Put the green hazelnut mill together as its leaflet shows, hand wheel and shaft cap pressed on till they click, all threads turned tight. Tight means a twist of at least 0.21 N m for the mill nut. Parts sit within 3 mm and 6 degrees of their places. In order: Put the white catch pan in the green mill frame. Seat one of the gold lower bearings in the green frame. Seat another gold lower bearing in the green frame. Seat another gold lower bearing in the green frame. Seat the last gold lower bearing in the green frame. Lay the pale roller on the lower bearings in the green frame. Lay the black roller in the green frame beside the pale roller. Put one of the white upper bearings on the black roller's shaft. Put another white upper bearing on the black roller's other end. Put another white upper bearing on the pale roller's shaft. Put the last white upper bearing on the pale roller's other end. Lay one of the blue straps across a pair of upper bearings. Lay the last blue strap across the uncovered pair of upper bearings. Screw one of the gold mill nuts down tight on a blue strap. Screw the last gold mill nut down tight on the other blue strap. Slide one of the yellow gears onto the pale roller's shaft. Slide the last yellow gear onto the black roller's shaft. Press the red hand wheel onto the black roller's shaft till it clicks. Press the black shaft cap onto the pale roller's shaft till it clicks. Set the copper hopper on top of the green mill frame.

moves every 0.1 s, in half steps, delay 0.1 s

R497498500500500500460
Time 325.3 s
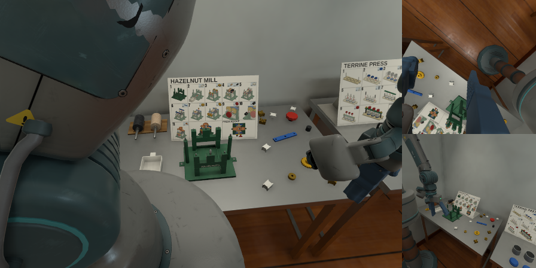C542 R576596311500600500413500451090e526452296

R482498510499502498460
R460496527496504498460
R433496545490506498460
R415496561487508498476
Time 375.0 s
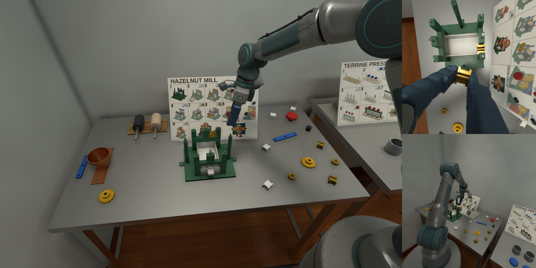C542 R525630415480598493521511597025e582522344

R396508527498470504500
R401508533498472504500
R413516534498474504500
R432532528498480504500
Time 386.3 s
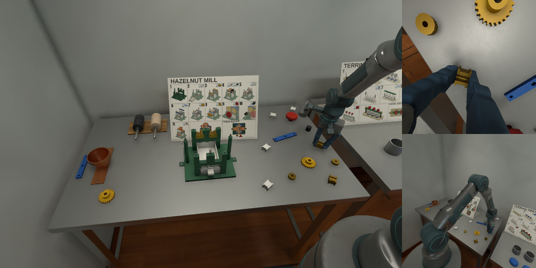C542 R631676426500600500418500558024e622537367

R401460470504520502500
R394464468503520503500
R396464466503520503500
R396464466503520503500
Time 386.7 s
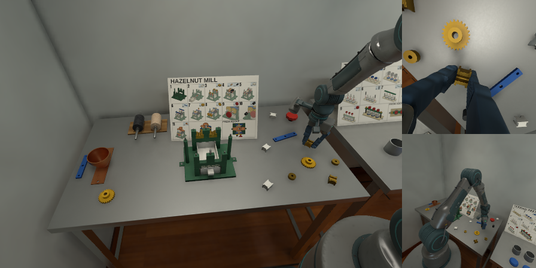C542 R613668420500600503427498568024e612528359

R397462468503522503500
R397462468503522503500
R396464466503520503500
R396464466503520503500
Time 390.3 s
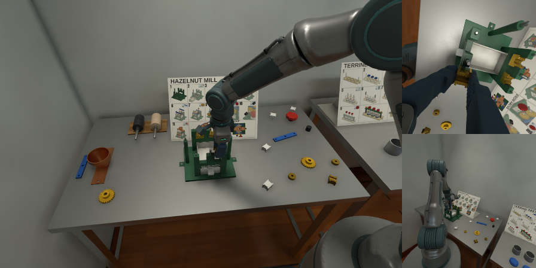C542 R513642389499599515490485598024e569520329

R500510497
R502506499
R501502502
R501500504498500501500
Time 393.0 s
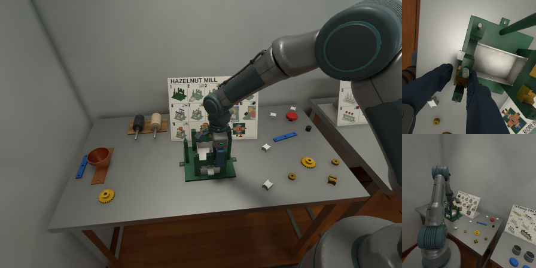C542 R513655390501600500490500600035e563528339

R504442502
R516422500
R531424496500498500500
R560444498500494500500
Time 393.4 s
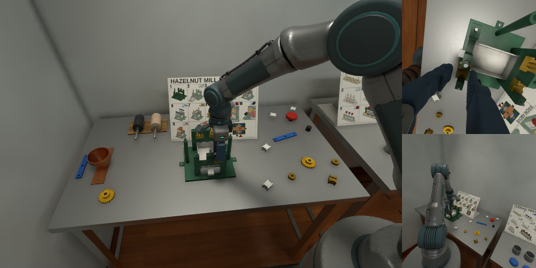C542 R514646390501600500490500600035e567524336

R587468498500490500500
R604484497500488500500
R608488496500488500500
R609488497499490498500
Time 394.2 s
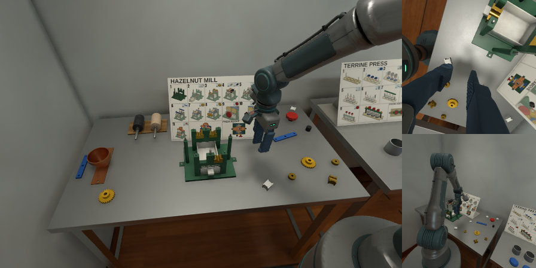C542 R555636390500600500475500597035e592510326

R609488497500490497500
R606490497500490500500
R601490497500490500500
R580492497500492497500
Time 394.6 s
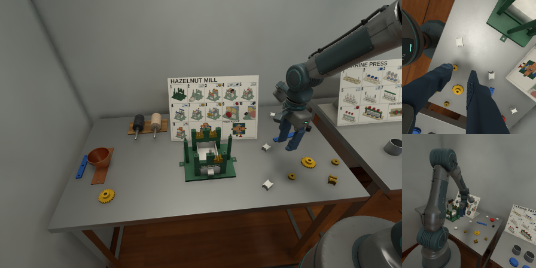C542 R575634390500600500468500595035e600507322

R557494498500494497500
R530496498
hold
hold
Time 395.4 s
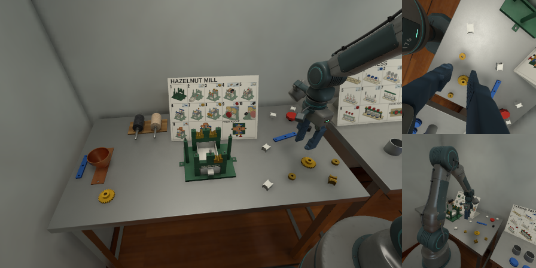C542 R587633389501600500464500593035e604506320

B500511500
R499498498 B500520500
B500528501
B500536501
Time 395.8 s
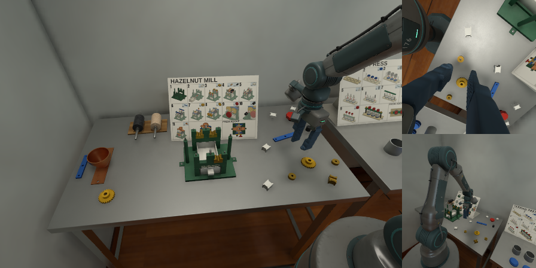C542 R581633389500600500464500593035e597506320

B500543501
B500549500
B500555501
B500561501
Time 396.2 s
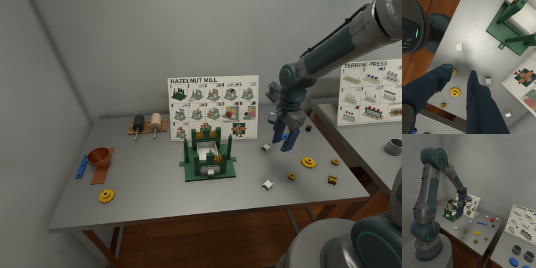C542 R564633387501600500464500593035e583506318

B500566501
B500569501
B500571501
B500573501
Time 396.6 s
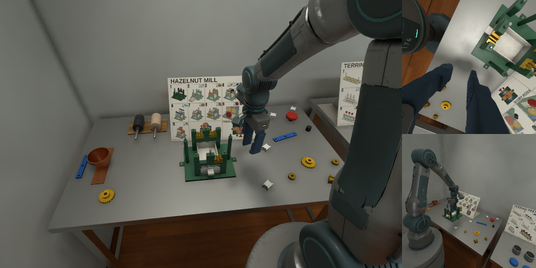C542 R532633385501600500464500593035e549506315

B500575501
B500575502
B500573502
B500571501
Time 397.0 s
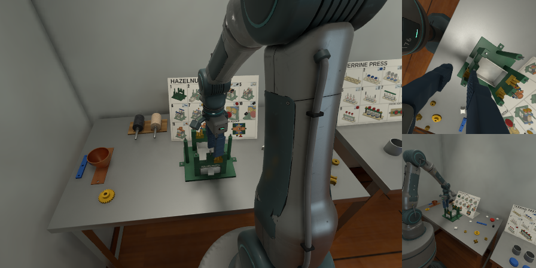C542 R500633382501600500463500593035e518506313

B500568501
B500564501
B500560501
B501555501
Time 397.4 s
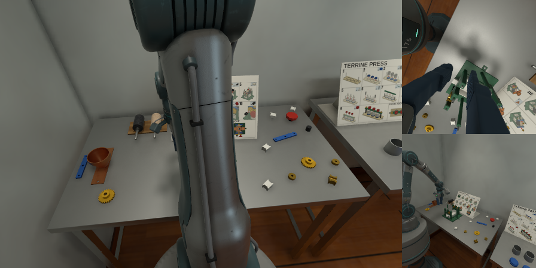C542 R476633379501600500463500593035e497506311

B501548501
B500541500
B500534500
B500526500
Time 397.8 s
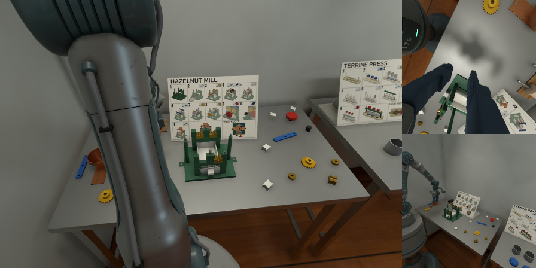C542 R456633378501600500463500593035e476506309

B500518501
B500510500
hold
hold
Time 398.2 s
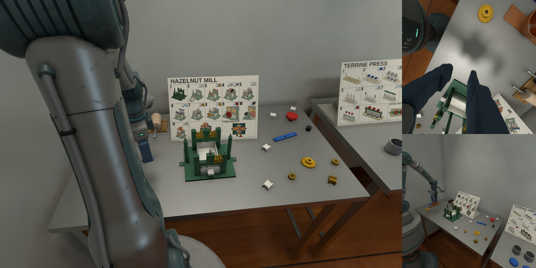C542 R449633377501600500463500593035e468506308

hold
hold
hold
R530502498500498500505
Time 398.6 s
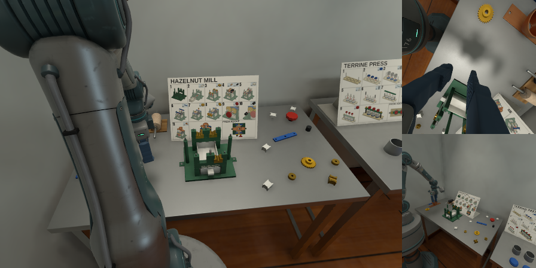C542 R450633377501600500463500593035e468506308

R562506498500494500500
R592508499500490500500
R605508498500488500500
R612510497500488500500
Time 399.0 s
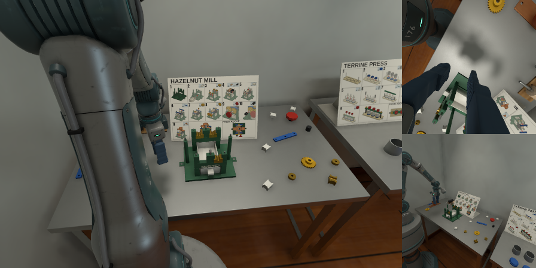C542 R464635377500600500458500591040e471506308

R615512497502490499500
R615512497502490499500
R613512499502488499500
R613512499500488497500
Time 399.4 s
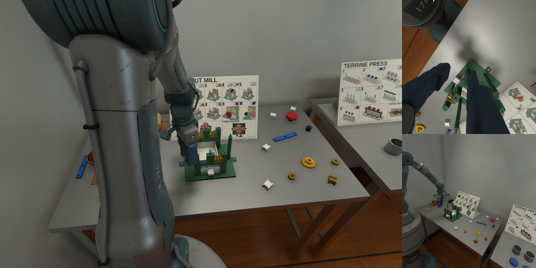C542 R487638377499600500451499587040e478506310

R613512499500488497500
R613514499500488497500
R613514499500488497500
R613516499500488497500
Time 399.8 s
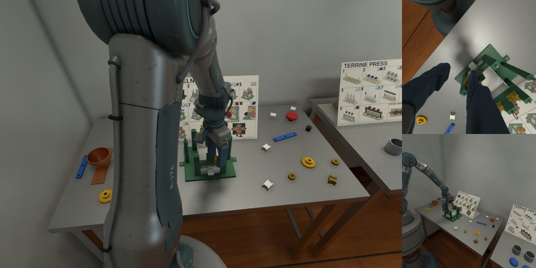C542 R511641377500600500444500583040e487508314

R612520497499488498500
R611522499499488498500
R611524499500488497500
R611522499502488499500
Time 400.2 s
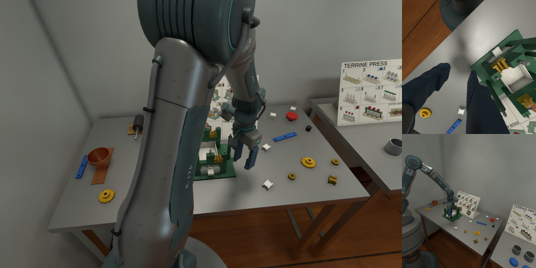C542 R534645378499600500437500578040e499513319

R609522497502490499500
R611524499500490497500
R611524499500488497500
R609524500500488497500
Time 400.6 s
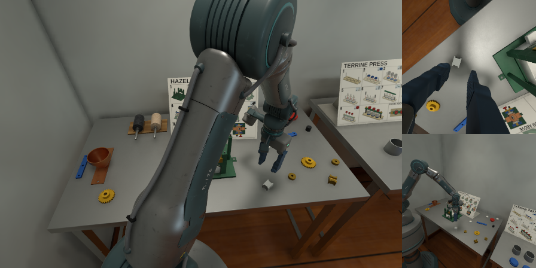C542 R557651378499600500431500572040e512520324

R608522498500488497500
R608522498500488497500
R609522497502488499500
R611524499502488499500
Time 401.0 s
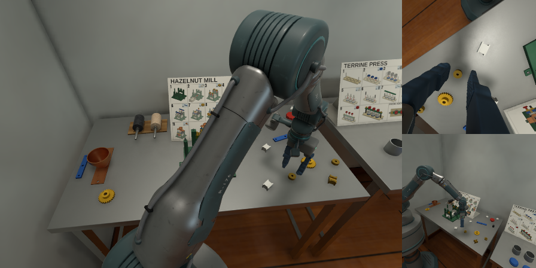C542 R580656378499600500425500566040e526529327

R609524500502490499500
R608524498500490497500
R608522498500488497500
R605522498500488497500
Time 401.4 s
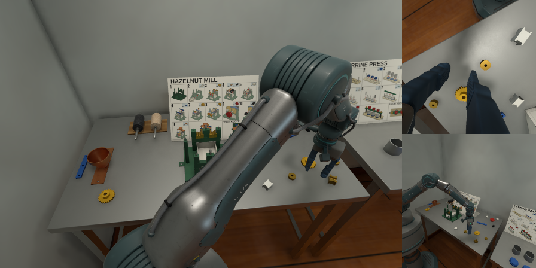C542 R603662378499600500420499560040e540543329

R599520498502490499500
R578516498502492499500
R552510499500494497500
R527502500
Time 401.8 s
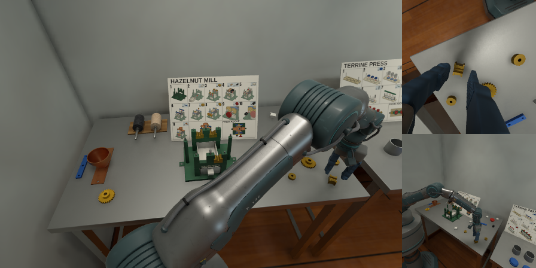C542 R623666378499600500416499554040e551559330

R510498499
hold
hold
hold
hold
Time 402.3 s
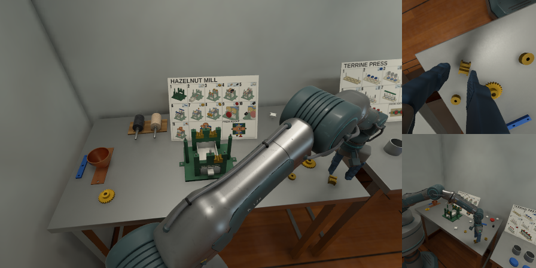C542 R625667378500600500415500553040e553562330

hold
R496496498
R493496498
hold
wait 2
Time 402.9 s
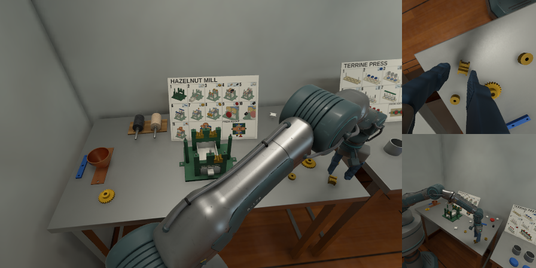C542 R624666378500600500415500553040e553561330

R495522494501494502500
R491546492503490500500
R493554492501492502500
R496540495500496500500
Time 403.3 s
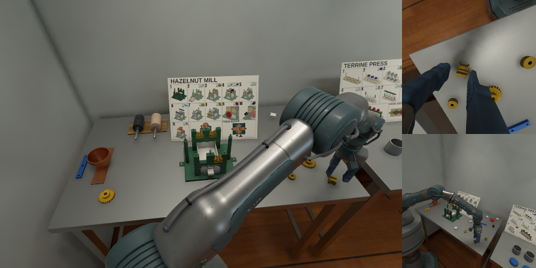C542 R624673378500600501413499550040e554565331

R499524496
hold
hold
hold
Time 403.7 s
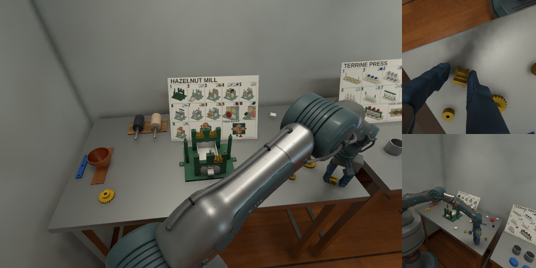C542 R624678377499600500413499549040e555566331

R499498498502500499460
hold
hold
hold
hold
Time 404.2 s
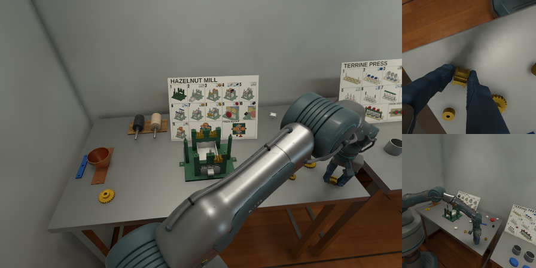C542 R624678377500600501413500549024e555566331

R497496497500500500500
R496492498
R489472499500502500500
R474450501500506500500
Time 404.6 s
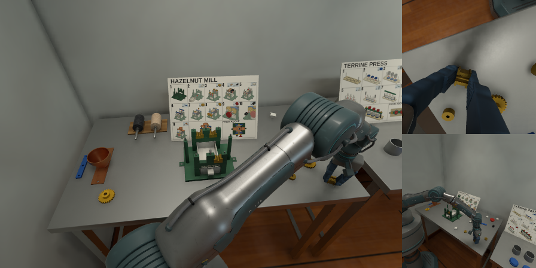C542 R624678377500600501413499549024e554566331

R442442503501512502500
R410448507503518503500
R392454507503522503500
R389456507503524503500
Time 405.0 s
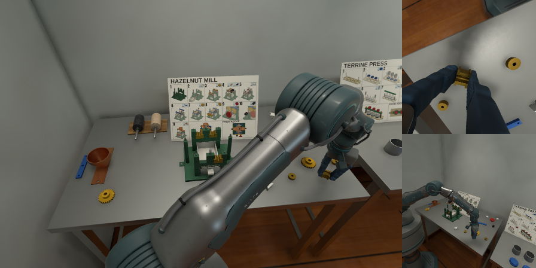C542 R613668378499600502417498556024e547553330

R389458507503526503500
R388456508503524503500
R388456508503524503500
R388458508503524503500
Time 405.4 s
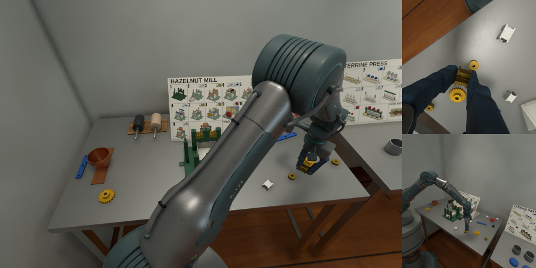C542 R590660380499600504428496569024e534536329

R389458507503524503500
R389458507504524505500
R389456510504524505500
R389456510503524503500
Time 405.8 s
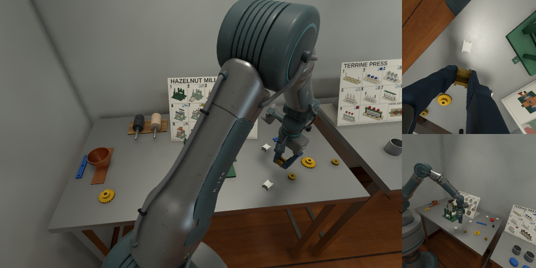C542 R567652382499600507441494581024e519524325

R388458508503524503500
R389458507503524503500
R390458509503524503500
R389456510503524503500
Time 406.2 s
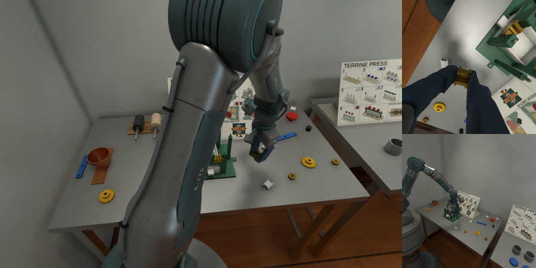C542 R544643384499600509457491590024e504515320

R388458508504524505500
R388460508504524505500
R388468508504524505500
R389478510503522503500
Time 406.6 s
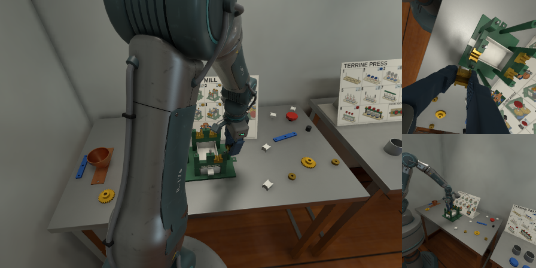C542 R518635386499599513476488596024e489508311

R403502508503520503500
R423524506503516503500
R456540504
R482544500500504503500
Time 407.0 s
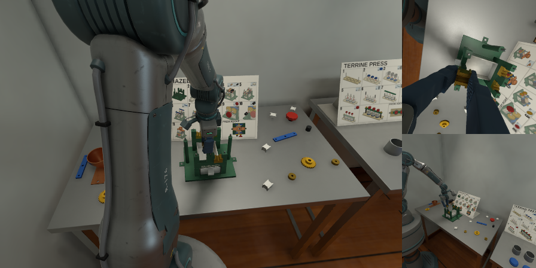C542 R501636387500599514488486598024e484507311

R497528500
R500508497500500500500
hold
hold
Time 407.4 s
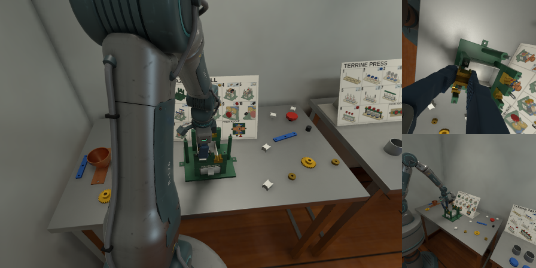C542 R498642388499599514490486598024e484509315

hold
hold
R499498498
hold
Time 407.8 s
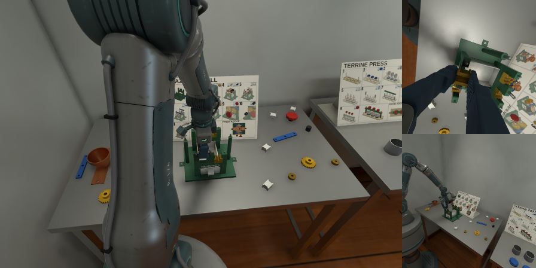C542 R498642387499599514490486598024e484509315

hold
R497504497
R498512494500502497500
R498514494
R497508497
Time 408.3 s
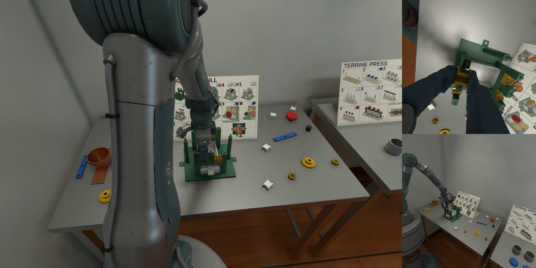C542 R498644387500599514491486599024e484509316

R498502501
R498500504498500501500
R497502503492500499500
R497506500486500499500
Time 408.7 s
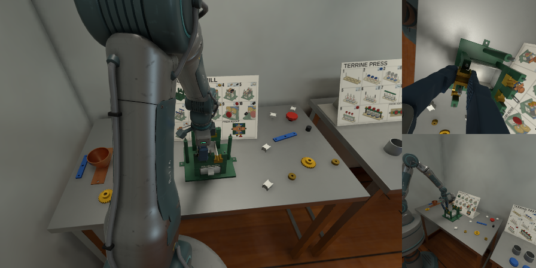C542 R498645388500599513490487599024e484510317

R497508497485502498500
R499510496486502499500
hold
R499500496497500500500
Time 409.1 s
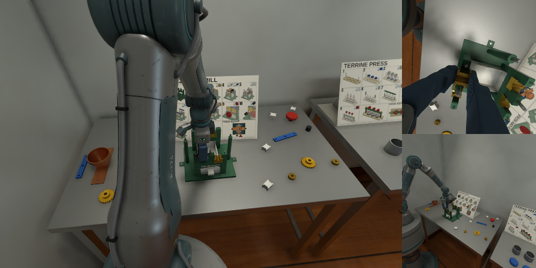C542 R498647388501600502491498600024e485512323

hold
hold
R497514497497500500500
R497532497
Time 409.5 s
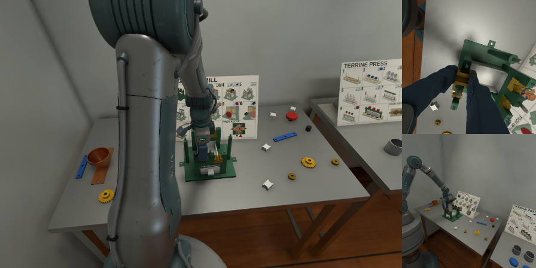C542 R498648388502600502491498600024e485513324

R497540497497500500500
R497532497
R497516497
R497504497
